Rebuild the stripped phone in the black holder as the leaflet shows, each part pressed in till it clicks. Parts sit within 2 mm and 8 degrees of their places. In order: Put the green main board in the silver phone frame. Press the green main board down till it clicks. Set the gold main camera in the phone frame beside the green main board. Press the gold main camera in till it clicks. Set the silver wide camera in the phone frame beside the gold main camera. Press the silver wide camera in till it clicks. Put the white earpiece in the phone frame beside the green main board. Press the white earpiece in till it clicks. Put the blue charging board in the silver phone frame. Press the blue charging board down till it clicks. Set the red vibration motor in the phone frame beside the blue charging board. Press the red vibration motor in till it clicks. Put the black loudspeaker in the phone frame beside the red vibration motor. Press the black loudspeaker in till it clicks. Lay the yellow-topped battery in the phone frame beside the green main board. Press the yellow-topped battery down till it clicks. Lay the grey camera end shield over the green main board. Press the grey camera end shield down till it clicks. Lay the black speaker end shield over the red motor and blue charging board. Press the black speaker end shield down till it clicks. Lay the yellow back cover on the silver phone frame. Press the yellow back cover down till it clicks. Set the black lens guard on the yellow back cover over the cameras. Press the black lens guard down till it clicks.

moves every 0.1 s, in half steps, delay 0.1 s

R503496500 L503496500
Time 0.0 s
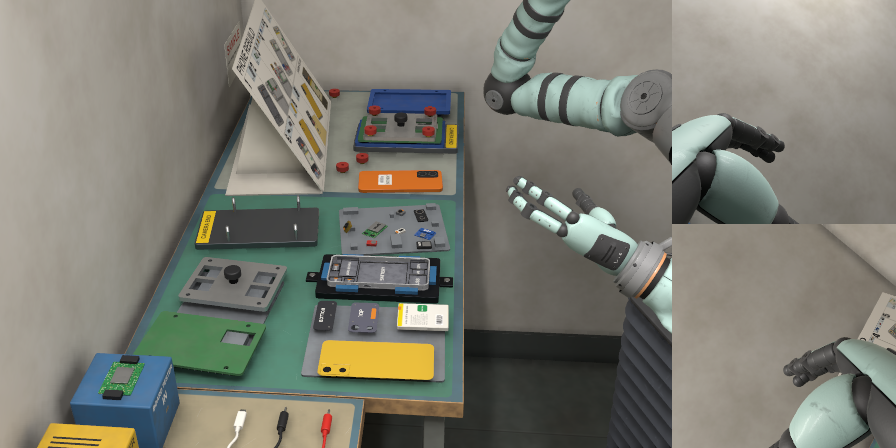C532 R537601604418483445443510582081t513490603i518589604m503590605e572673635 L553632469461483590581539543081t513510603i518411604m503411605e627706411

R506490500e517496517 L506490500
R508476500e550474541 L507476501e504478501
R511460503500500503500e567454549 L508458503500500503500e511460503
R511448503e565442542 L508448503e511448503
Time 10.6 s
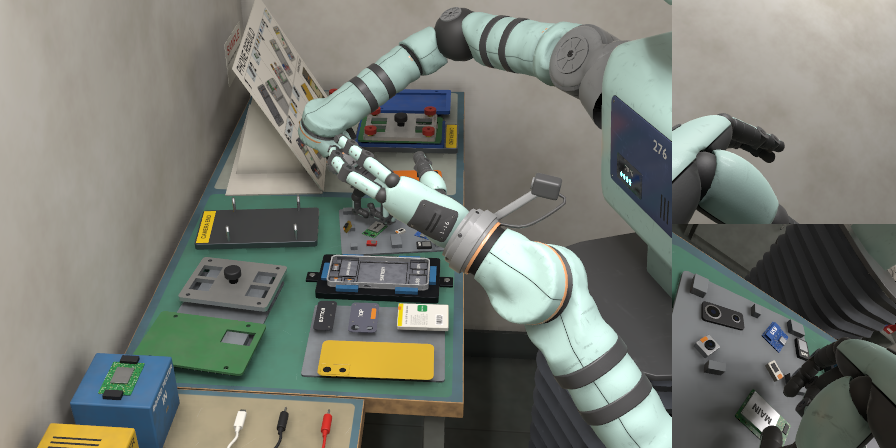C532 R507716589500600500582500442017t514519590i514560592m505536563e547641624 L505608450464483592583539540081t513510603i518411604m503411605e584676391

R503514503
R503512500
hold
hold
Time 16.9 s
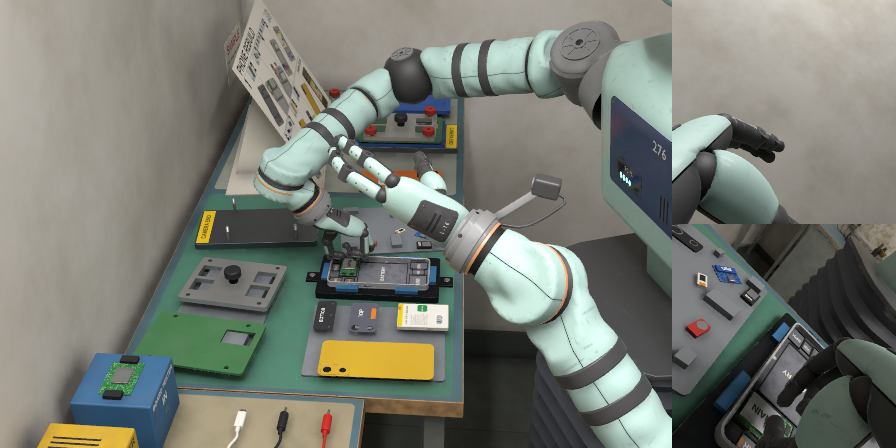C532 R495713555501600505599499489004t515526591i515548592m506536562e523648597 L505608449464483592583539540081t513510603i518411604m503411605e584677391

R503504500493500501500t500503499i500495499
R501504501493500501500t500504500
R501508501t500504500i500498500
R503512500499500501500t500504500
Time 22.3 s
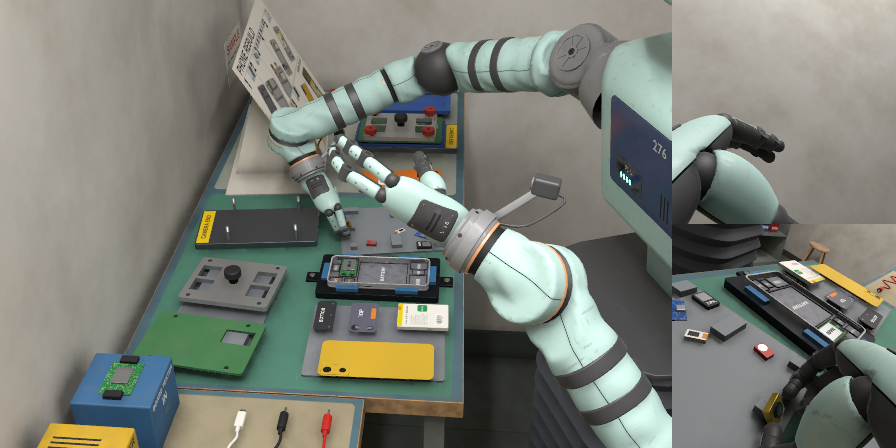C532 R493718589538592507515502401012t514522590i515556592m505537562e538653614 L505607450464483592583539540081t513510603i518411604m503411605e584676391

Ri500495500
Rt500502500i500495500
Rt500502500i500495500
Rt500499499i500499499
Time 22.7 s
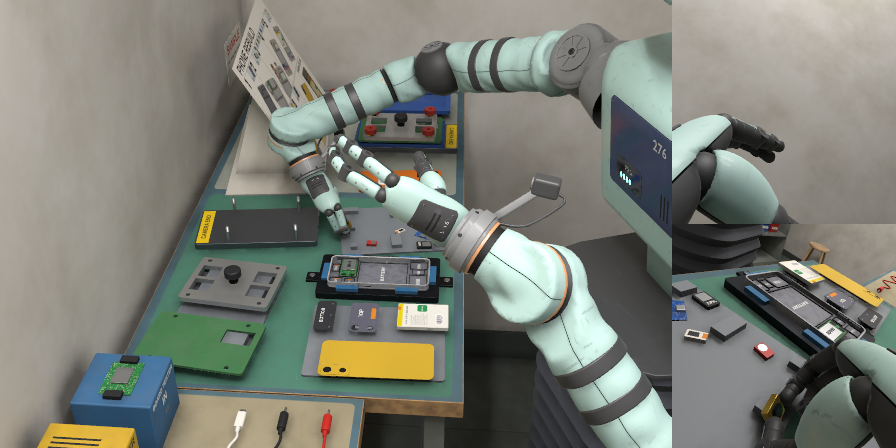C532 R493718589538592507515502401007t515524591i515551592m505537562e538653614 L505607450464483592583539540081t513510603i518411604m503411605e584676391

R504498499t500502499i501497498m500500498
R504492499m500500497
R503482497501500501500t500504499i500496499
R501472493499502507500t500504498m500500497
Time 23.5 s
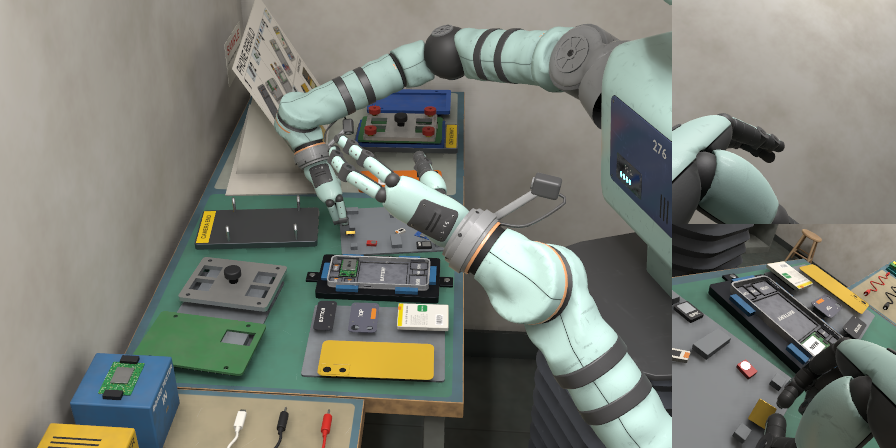C532 R493712584530595508504507400002t515527590i516547591m506537557e543647620 L505607450464483592583539540081t513510603i518411604m503411605e584676391

R497496460523554508500t500504501i500496501
R497496458525558511500t500505500i501496500
R500496458524558513500t500505500
R500496472514536508500t500504500
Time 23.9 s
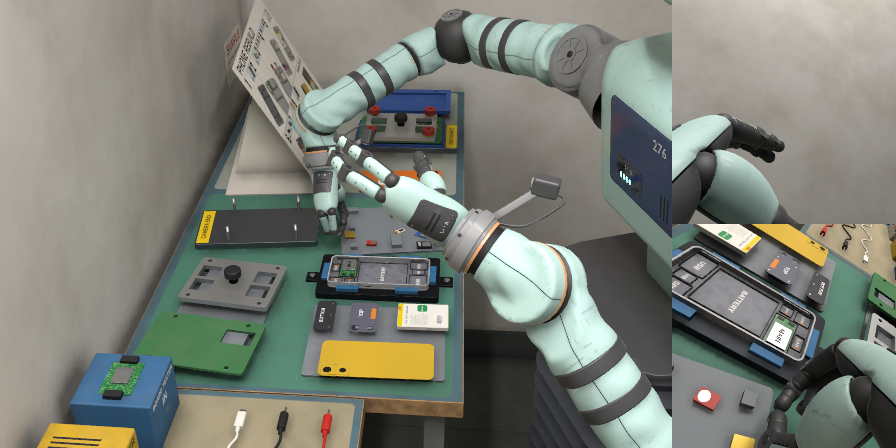C532 R492712577528595513467522408000t515531590i516544592m506537562e547642624 L505608450464483592583539540081t513510603i518411604m503411605e584676391

R501496490504512504500t500504500i500499500
Rt500504500
Rt500501499i500498499
Rt500502498i500496498m500500498
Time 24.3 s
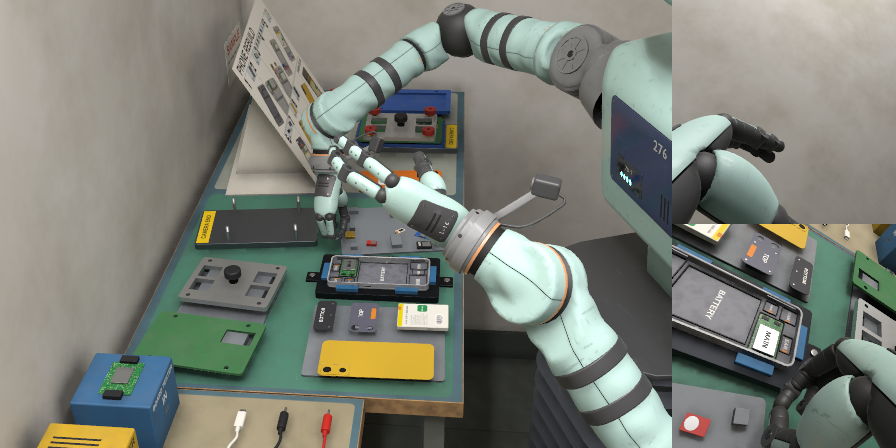C532 R492712575526595514457525413000t514534591i516544592m506537562e547640625 L505608450464483592583539540081t513510603i518411604m503411605e584676391

R503496503497506503500t500499499i500499499
R504498507493516504500t500493501i499507500m500500499
R504500516484530504500t500488500i498514500m500500501
R506502523477542506500t500488501i498514500
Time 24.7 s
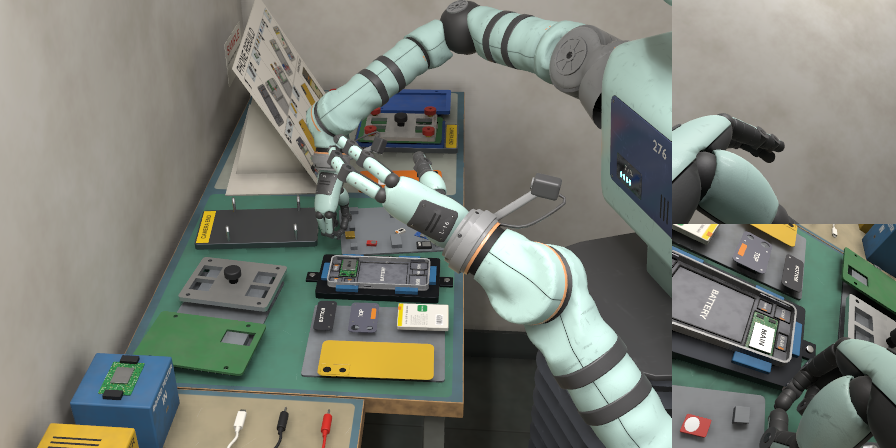C532 R492712575525596508449520416000t514530591i516546592m506537561e549639626 L505608449464483592583539540081t513510603i518411604m503411605e584676391

R507504527472548506500
R509506528470550504500t500497500
R509506525470550501500t500499499
R507506524470550499500i500501500
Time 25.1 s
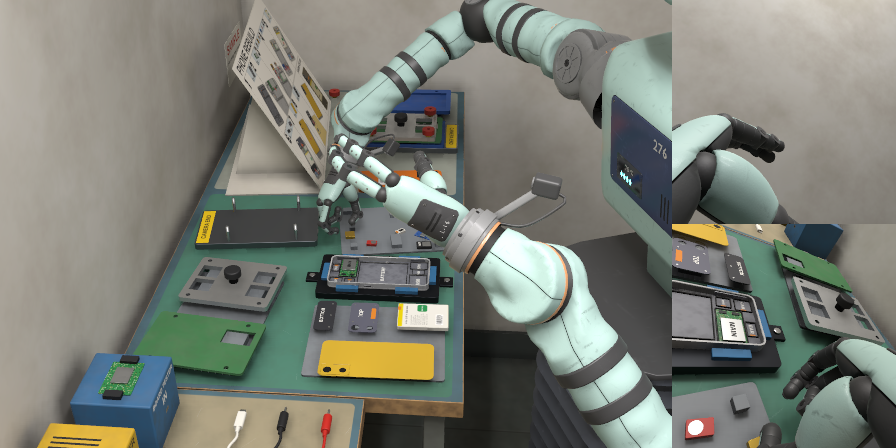C532 R493713581519595475419501442015t514520591i514558592m506537562e561636632 L505607450464483592583539540081t513510603i518411604m503411605e584676391

R507506527469548497500
R509506525467546496500e550530515
R509506525466546494500e555552513
R509506525466544492500e559564508
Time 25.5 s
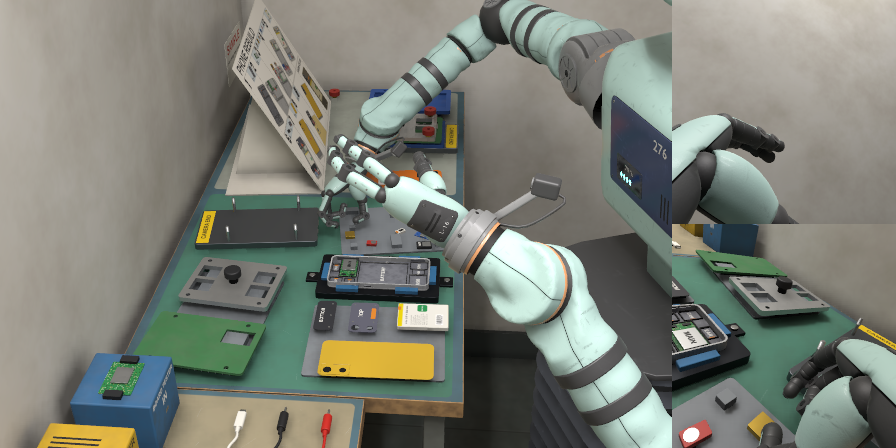C532 R494715586508585448403494475015t514520590i514559592m506537562e571642635 L505608450464483592583539540081t513510603i518411604m503411605e584676391

R509506520472536492500e551558503
R507504513479526493500e537542500
R504500507487514496500e518524499
Re507510499
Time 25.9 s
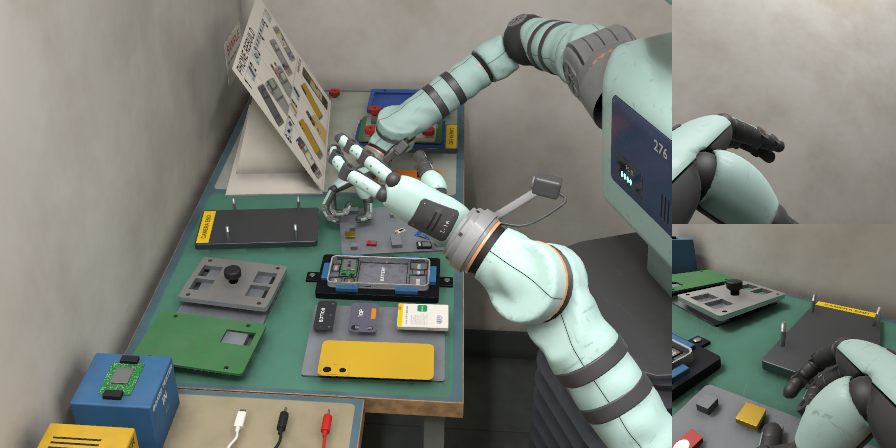C532 R495716589500575434400497496015t514520590i514559592m506537562e579650635 L505608450464483592583539540081t513510603i518411604m503411605e584676391

hold
hold
hold
hold
R501502490499502501500
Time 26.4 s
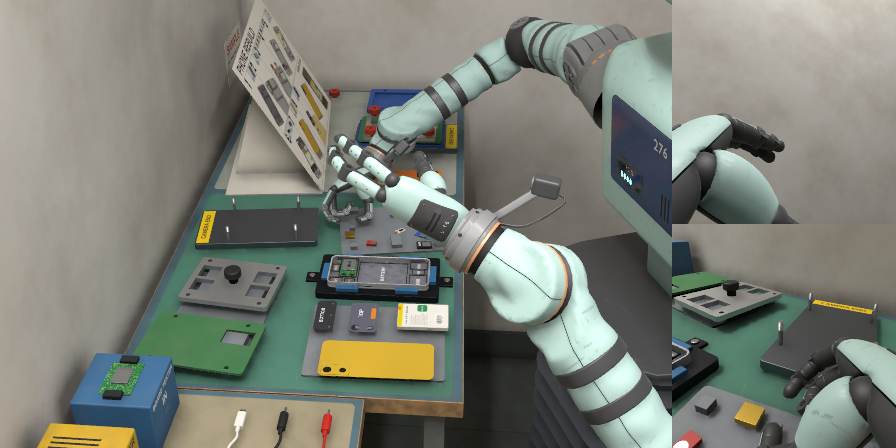C532 R495716589500574433400497497015t514520590i514559592m506537562e580651635 L505607450464483592583539540081t513510603i518411604m503411605e584676391

R501506482
R503508480501502501500
R501508482
R503508486e499514496
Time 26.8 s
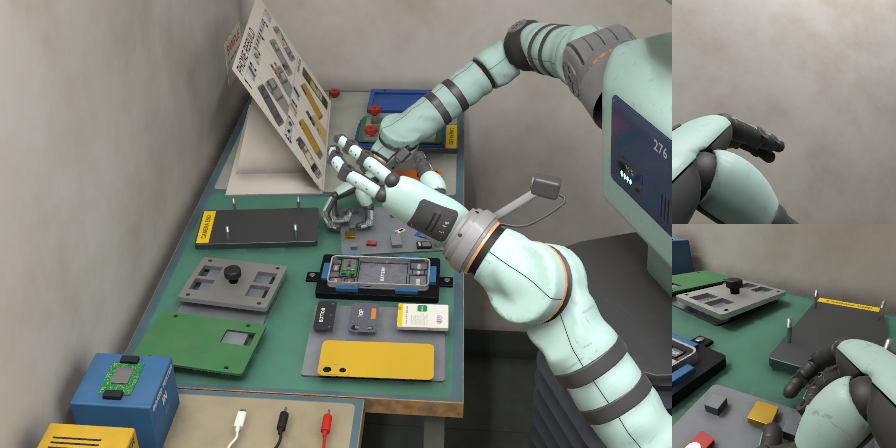C532 R494718586498574433400496498015t514520590i514559592m506537562e580652635 L505607450464483592583539540081t513510603i518411604m503411605e584676391

R503508489
hold
Rm499499501
hold
hold
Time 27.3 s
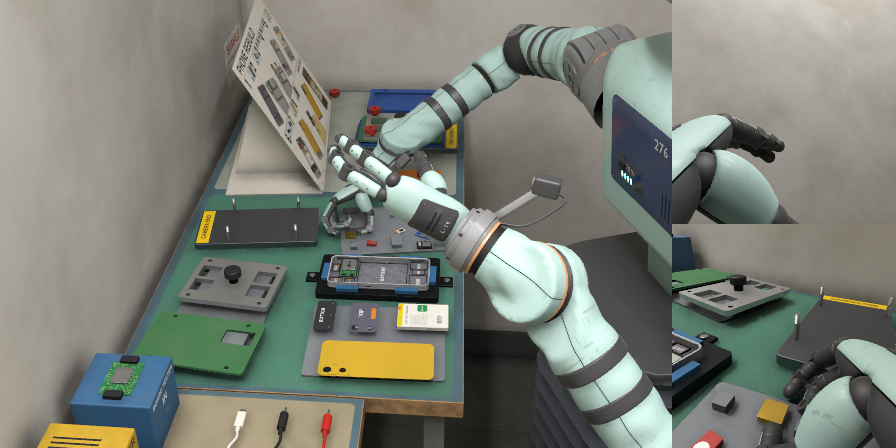C532 R494719584499574433400496498015t515520590i514559592m505537562e579654634 L505607450464483592583539540081t513510603i518411604m503411605e584676391

Rt500504501i501495500m500500501
hold
Rt500504500i500495500
Ri500495500
Rt499503500i500495500
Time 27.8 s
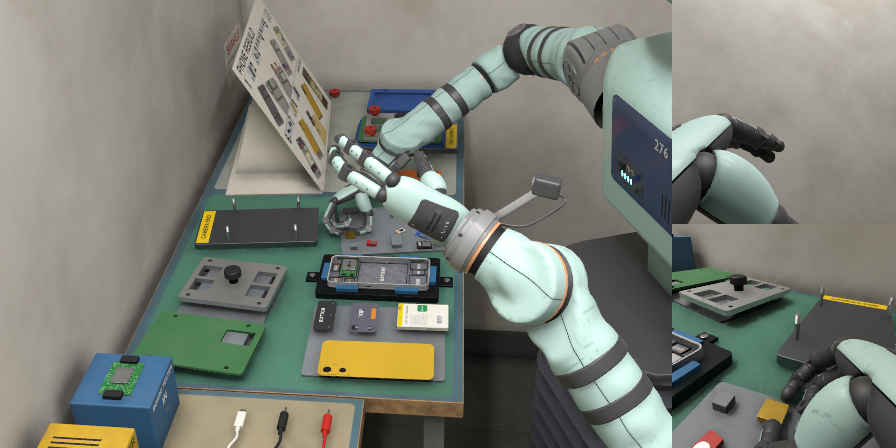C532 R494719584499574433400496498010t515523591i515554592m505537562e579654634 L505607450464483592583539540081t513510603i518411604m503411605e584676391

Ri501495500
Rt499499500i500499499
Rt499501499i500498498m500500499
Rt500503499i501497498m500500497
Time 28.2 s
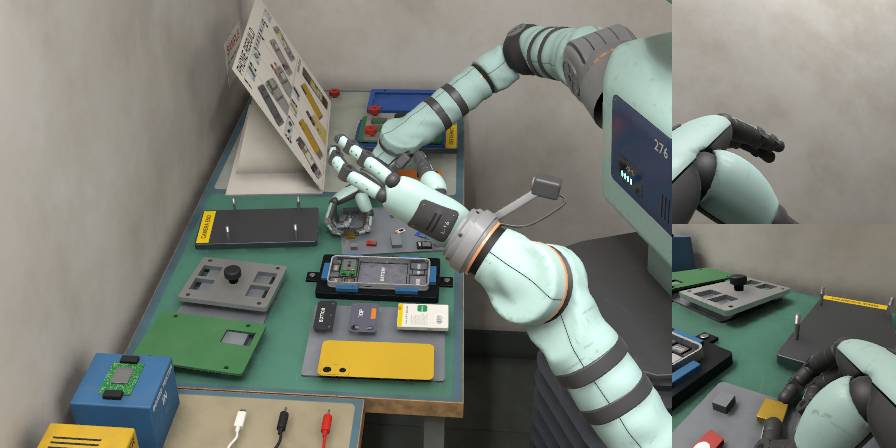C532 R494720584499574433400496498007t515524591i515551592m505537562e579654634 L505607450464483592583539540081t513510603i518411604m503411605e584676391

hold
Ri501496499m500500497
Rt499503499i500496499
Rm500500497
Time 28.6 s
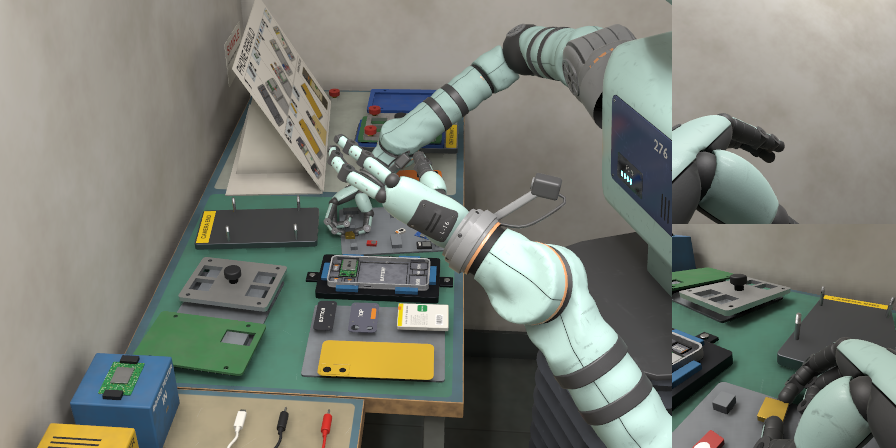C532 R494720584499574433400496498007t515525590i516550591m505538560e579654634 L505608450464483592583539540081t513510603i518411604m503411605e584676391

hold
hold
R503490500m500500498
R503482500
